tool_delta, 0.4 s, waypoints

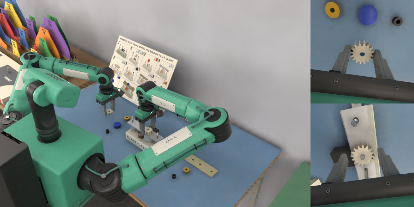R -31 959 1108, 1 100 0, -69 1 -73, 57. L -235 1004 1299, 0 100 0, -69 0 -73, 43. Base. Camera 1924, 0 59 81, 100 0 0

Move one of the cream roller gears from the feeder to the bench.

R500500504500500500500 L498501550500500500494 B500500500
